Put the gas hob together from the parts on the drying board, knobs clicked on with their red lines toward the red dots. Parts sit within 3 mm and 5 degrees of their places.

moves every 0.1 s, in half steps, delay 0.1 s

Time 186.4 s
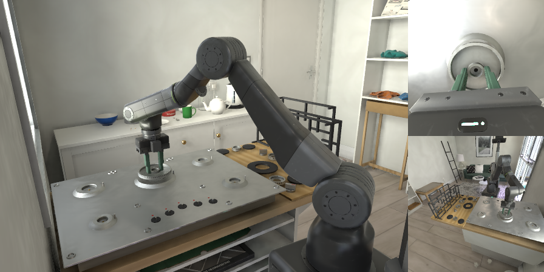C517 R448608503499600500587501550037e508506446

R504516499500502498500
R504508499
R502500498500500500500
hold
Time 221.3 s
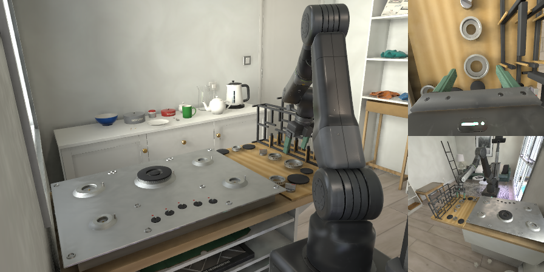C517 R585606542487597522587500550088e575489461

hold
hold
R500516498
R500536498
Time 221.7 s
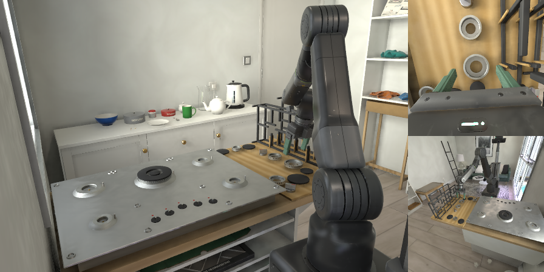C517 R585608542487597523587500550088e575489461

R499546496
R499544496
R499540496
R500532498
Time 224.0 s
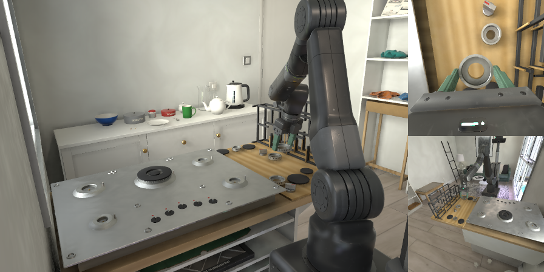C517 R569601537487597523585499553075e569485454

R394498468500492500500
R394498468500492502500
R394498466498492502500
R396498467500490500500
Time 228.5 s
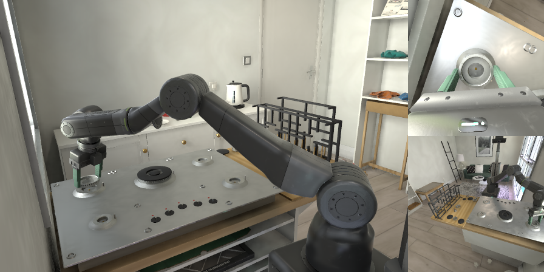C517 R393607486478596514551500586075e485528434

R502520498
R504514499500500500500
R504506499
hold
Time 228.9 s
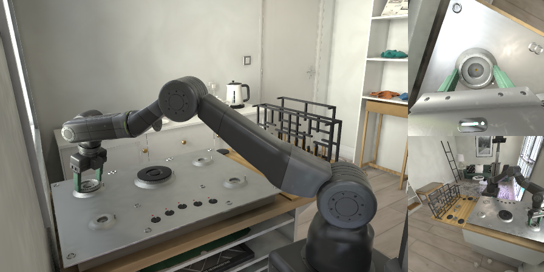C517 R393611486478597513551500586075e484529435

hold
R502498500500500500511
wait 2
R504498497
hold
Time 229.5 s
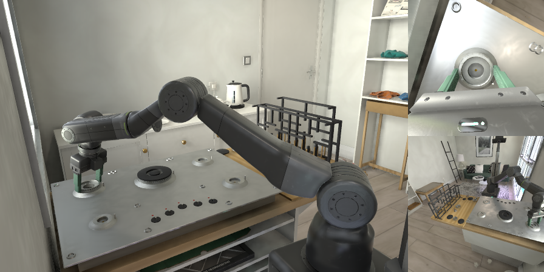C517 R393611486478597513551500586079e484529435

hold
R504484499500500500506
R506458501
R531450503
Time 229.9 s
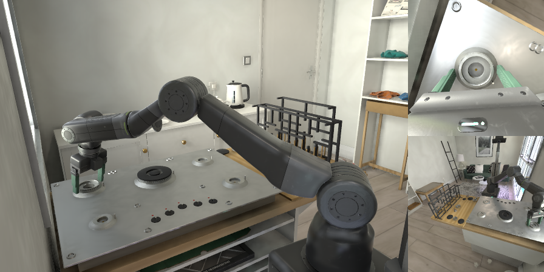C517 R393610485478597513551500586092e484529435

R572470507
R600488509
R607494510
R607496512
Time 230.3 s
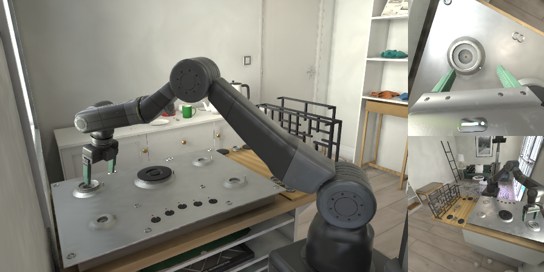C517 R406604487478597513551500586092e494515435

R607498512
R607498510
R607498510
R607498512
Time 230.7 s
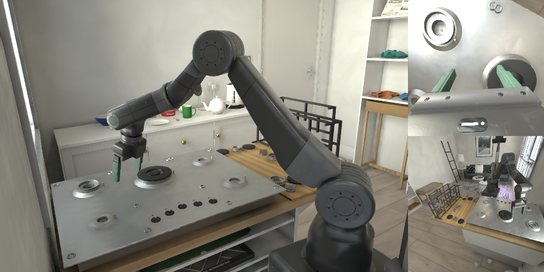C517 R429604490478597513550500586092e508501435

R607498512
R607498510
R607498510
R607498512
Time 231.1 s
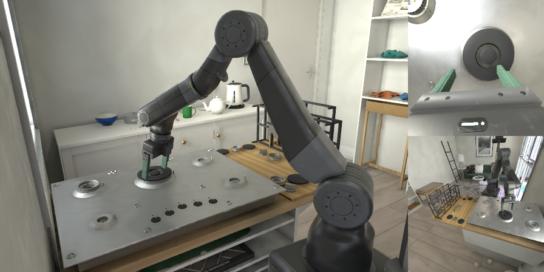C517 R452604493477597513550500586092e521492435

R607498512
R607498512
R607498510
R607498510
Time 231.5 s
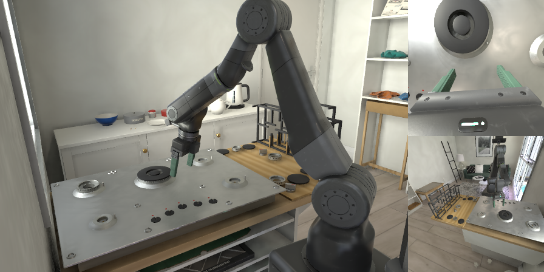C517 R475604496477597513550500586092e533486435

R607498512
R607498512
R607498510
R607500510
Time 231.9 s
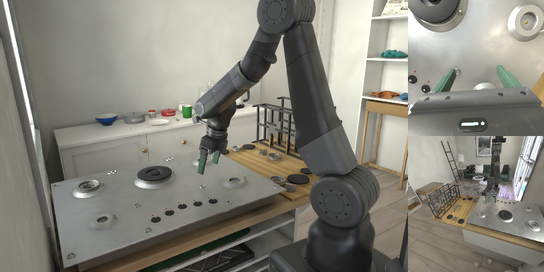C517 R499604499477597513551500586092e545482434

R607500512
R605498512
R605498510
R605500510
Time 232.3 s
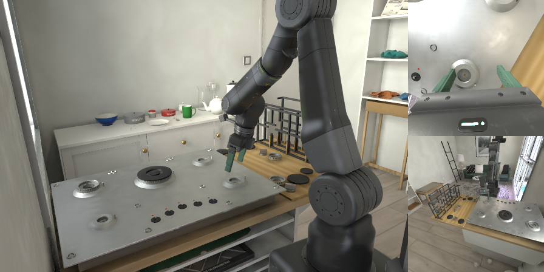C517 R522604502477597513550500586092e555479434

R605500512
R605500512
R607498512500500500500
R607498510
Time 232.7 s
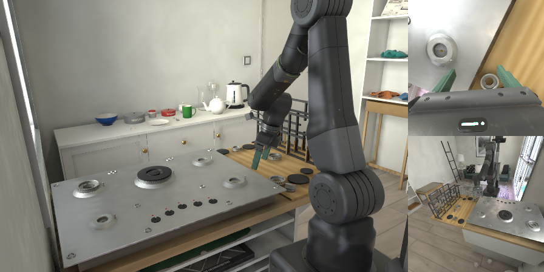C517 R545604504477597513550500586092e564478434

R605500512
R603502513
R601502511
R580512508
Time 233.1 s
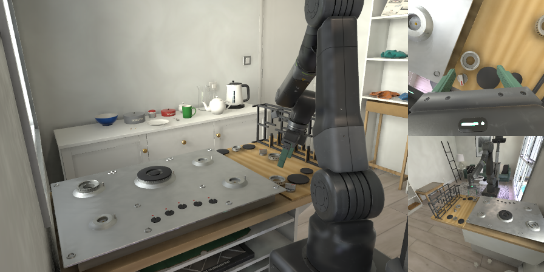C517 R569604507477596513550501586092e571479437

R547530505
R519530503
R504516499
hold
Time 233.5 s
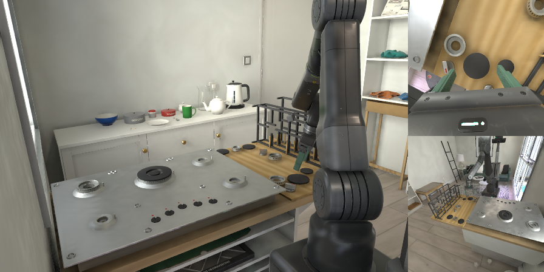C517 R581608509477596513550501586092e576481444

hold
hold
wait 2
R496500499
hold
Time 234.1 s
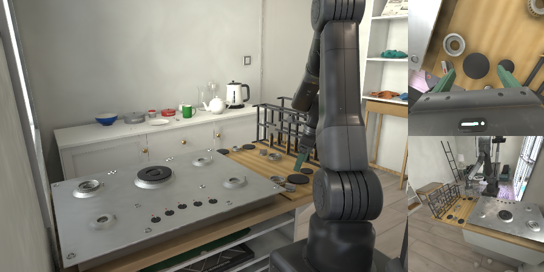C517 R581609509477597513550500586092e576481444

hold
hold
R500518498
R500536498
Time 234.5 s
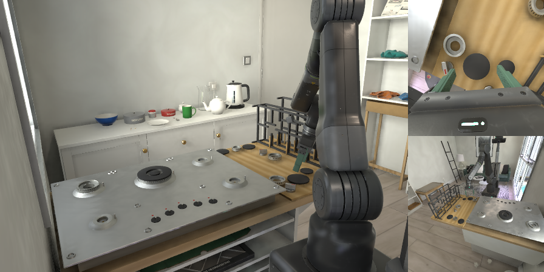C517 R580609509477597513550500586092e576481444

R498546500
R498546498
R500542498
R500534498
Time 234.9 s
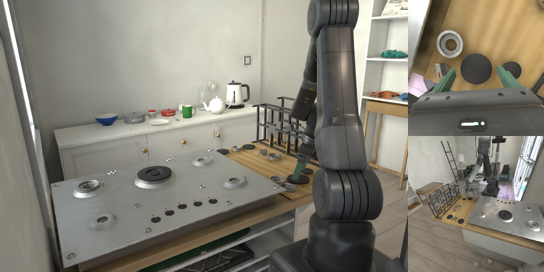C517 R580619509477597513550500586092e576484452

R500518498
hold
hold
R500498498500500500475
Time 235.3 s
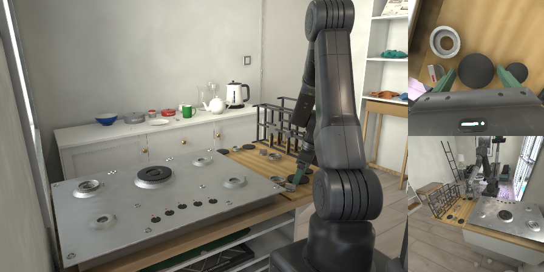C517 R580623509477597513550500586092e576487456

hold
hold
hold
hold
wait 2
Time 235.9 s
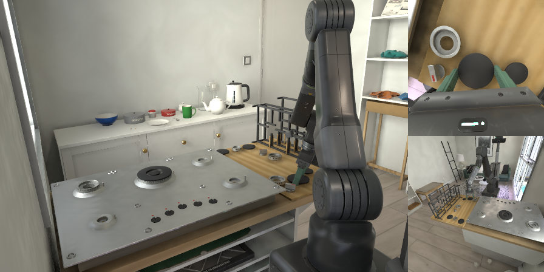C517 R580623509477597513550501586079e576487456

hold
R500470498
R496438499
R483414496
R465406493
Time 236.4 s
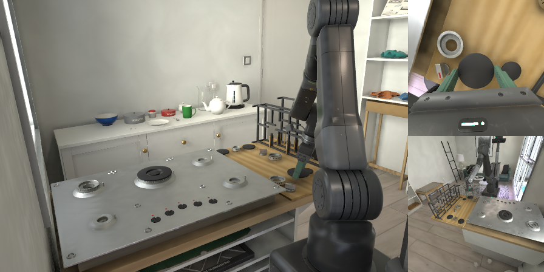C517 R580617509477597513550501586079e576484451

R436426490
R409458487
R393482486
R391494486
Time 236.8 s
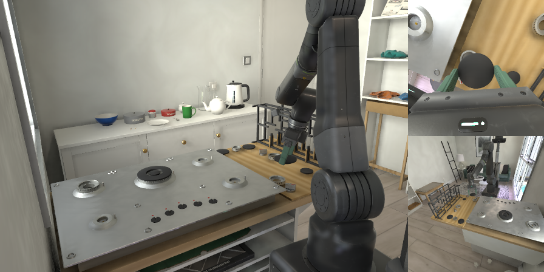C517 R564601507478597513551500586079e571478436

R391498486
R391500486
R391498486
R391498486
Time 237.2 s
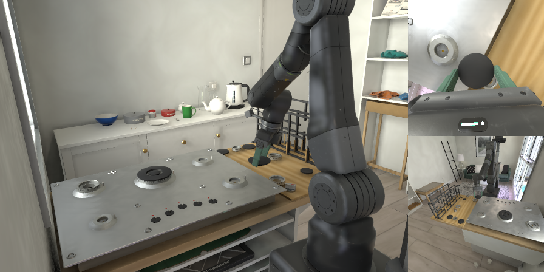C517 R540601504478597513551500586079e563478432

R389498487
R389500487
R391500486
R391498486
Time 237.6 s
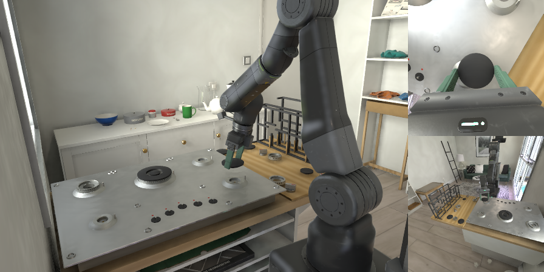C517 R515601501478597513551500586079e555479432

R391498486
R391500486
R391498486
R391498486
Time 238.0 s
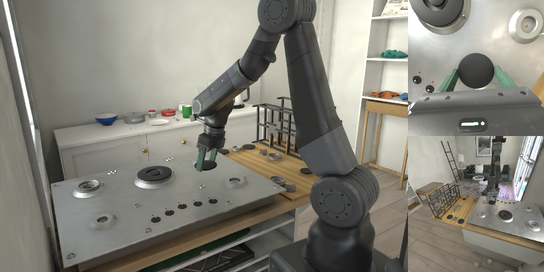C517 R491601497478597513551500586079e544482433

R391498488
R391498488
R393498486
R393498486
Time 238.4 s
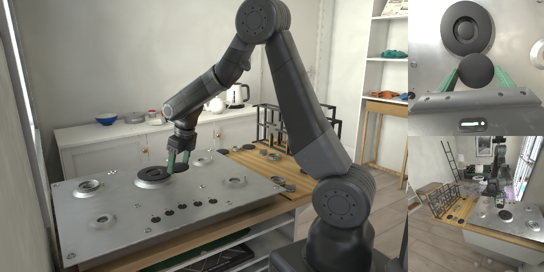C517 R466601495478597513551500586079e531487434

R393496486
R395496486
R395496486
R393496488
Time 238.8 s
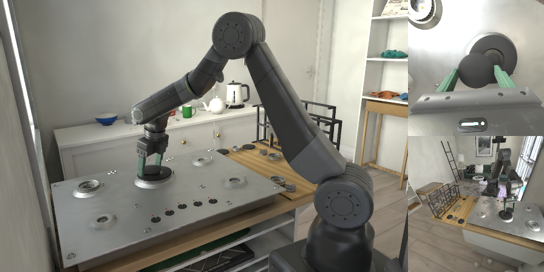C517 R442602491478597513551500586079e518494435

R393498488
R395498486
R395496486
R395496486
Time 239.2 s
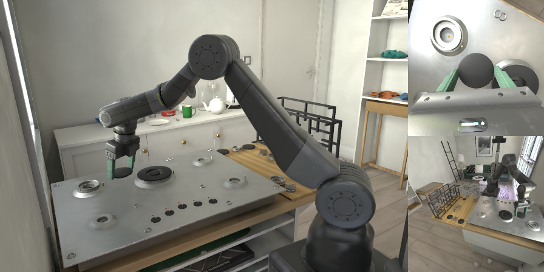C517 R418602488478597513551500586079e503505435

R395496488
R401498487
R432512490
R463522494
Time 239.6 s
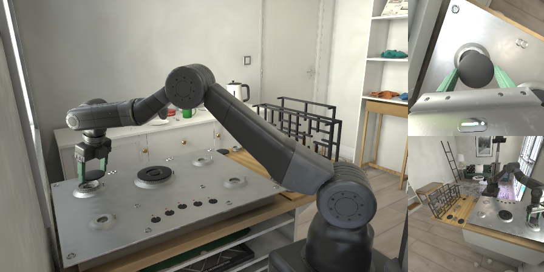C517 R396602485478597512550500586079e489521434

R486514500
R498502500502500500500
hold
hold
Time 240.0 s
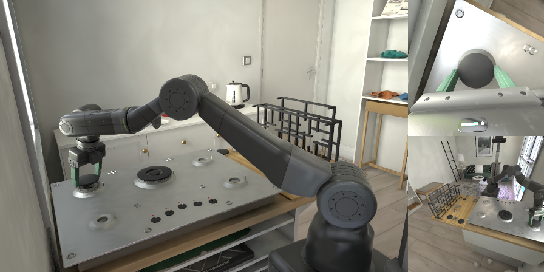C517 R392606485478597513551500586079e485528434

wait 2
R506494499
hold
R506494499
R504496499
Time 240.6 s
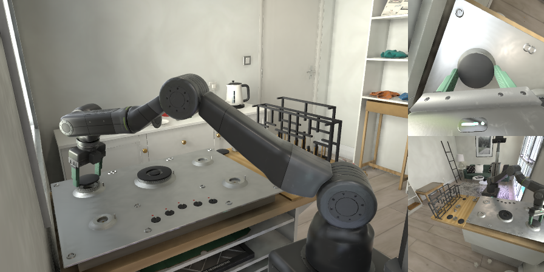C517 R393605485478597513551500586079e485527434

hold
hold
R502506500
R502516500498500502500
R502518500
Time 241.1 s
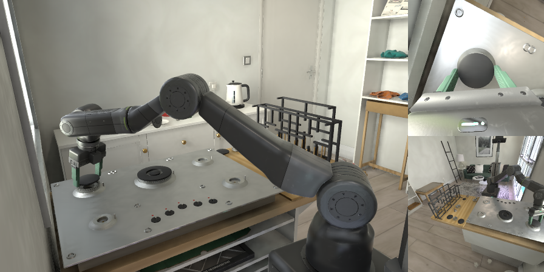C517 R393606485478597513551500586079e485528434

R502512500
hold
R504500499
R504498499
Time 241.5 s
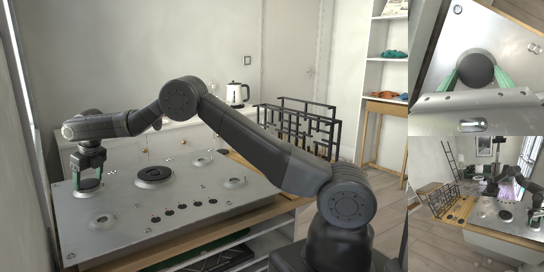C517 R392610486477597513551501586079e484529435

hold
R502500500500500500511
hold
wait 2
R504492499502500500482
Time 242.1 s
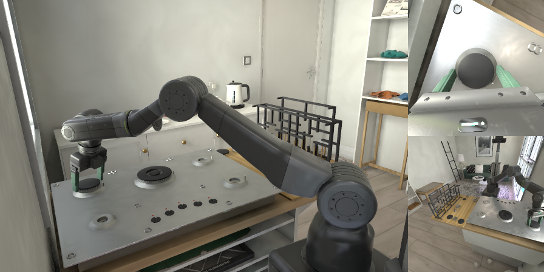C517 R392610486477597512551501586090e484529435

R508470501
R519452505500500500500
R552464520498500498500
R586486534
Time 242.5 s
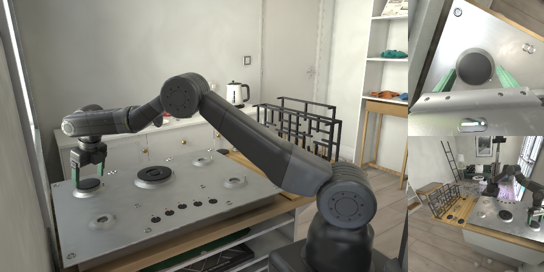C517 R394605486477597513550500586086e486526435

R599496542497500496500
R601496541
R601500541497500496500
R603498541497500496500
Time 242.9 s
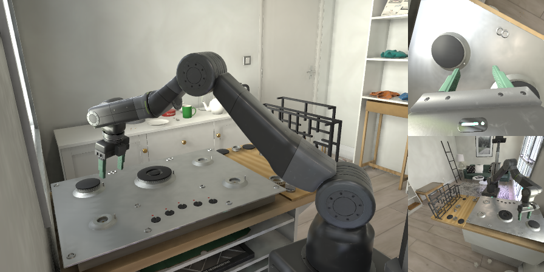C517 R414603495479597512550500586072e497513439

R602498543497500494500
R601498541
R601498541499500496500
R601496541499502496500
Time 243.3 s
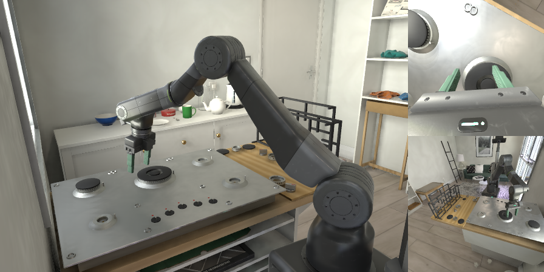C517 R436604505482598510550501586072e508505444

R601498541497502494500
R601500541497500494500
R599498542
R599498542497500496500
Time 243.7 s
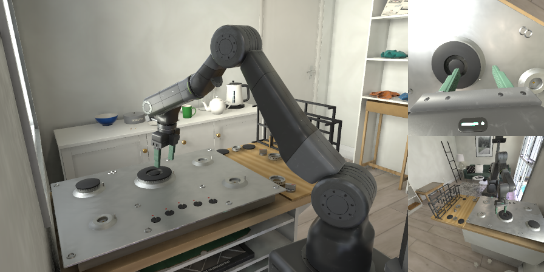C517 R458603514485599508551500586072e519499448

R601498541
R602498543497500496500
R602496543499500494500
R601498541499500494500
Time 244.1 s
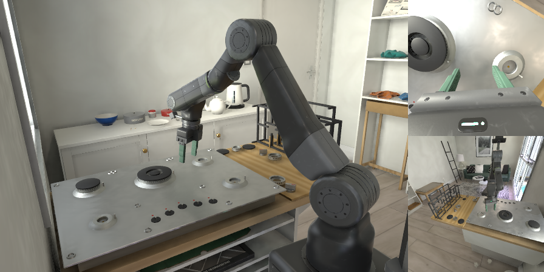C517 R480603524487599506551501586072e528496453

R601500541497500496500
R601500541497500496500
R599498542499500496500
R599498542499500496500
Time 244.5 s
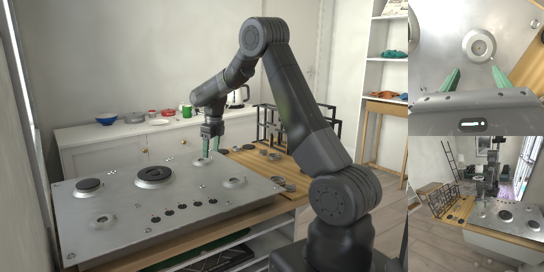C517 R502604534490599505551501586072e537495459

R599498542497500496500
R599498542497500494500
R599500542
R599500542499502496500
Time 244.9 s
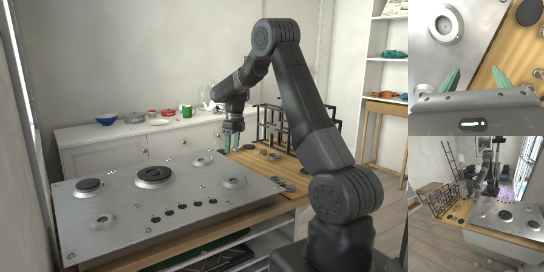C517 R524603543493600503551501586072e546496465

R599498542499502496500
R599498542497500494500
R599498542
R599500540499500496500
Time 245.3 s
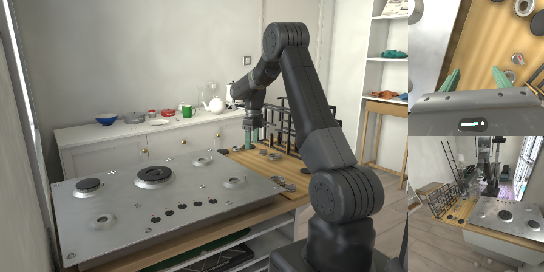C517 R546603553496600502551501586072e554499472

R597498538499500496500
R589502537497500496500
R563516527499500496500
R534528513
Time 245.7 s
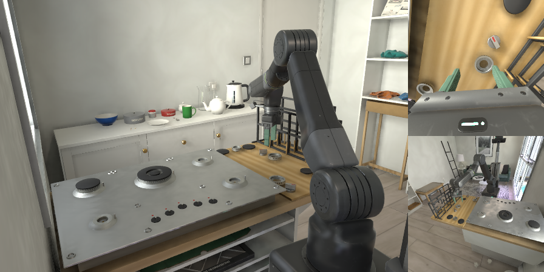C517 R567604562498600500551501586072e563504479

R512520502
hold
hold
hold
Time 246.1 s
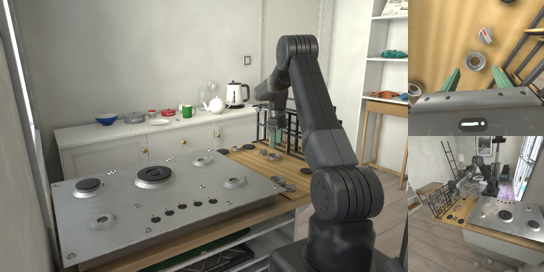C517 R571608564500600500551500586072e565506482

hold
hold
R497498496
R495500497
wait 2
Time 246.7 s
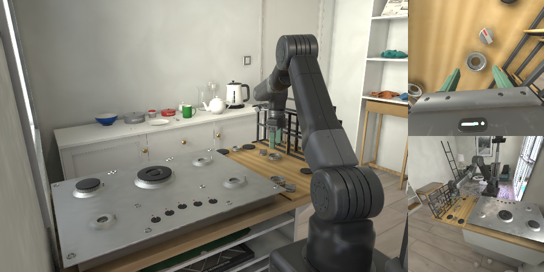C517 R571608564500600500551500586072e565506482

hold
R499516496
R500534498
R498544498
R498546498
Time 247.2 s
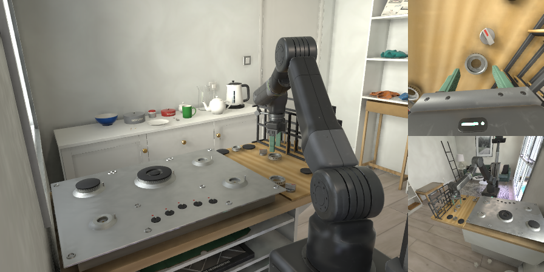C517 R571613564500600500551500586072e564508483

R500540498500500500500
R500532498
R500518498
hold
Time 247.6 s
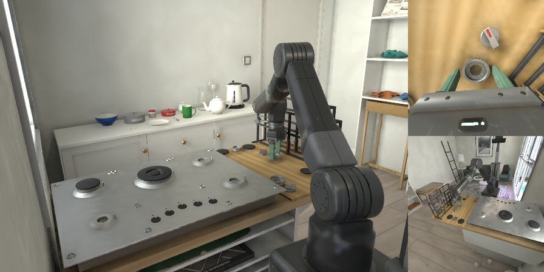C517 R571621564500600500551500586072e564512487

hold
R500498498500500500475
hold
R500498498
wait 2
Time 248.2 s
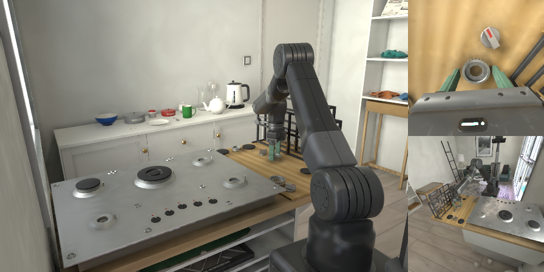C517 R571622564500600500551501586068e564512487

hold
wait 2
R500470498
R498442498
R487420494
